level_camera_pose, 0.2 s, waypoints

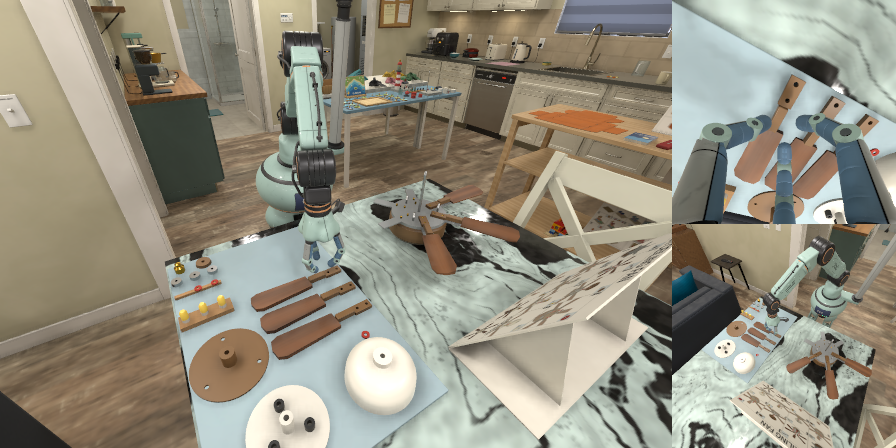R -40 505 564, 1 100 -1, 46 -1 -89, 33, tips 0 -25 146, 21 12 147, -21 13 147. Base. Camera 574, 0 57 82, 100 0 0
R490626391501600499546499411033t500500500i500500500m500500500 B500500500

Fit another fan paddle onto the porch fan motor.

R490626391501600499546499411034
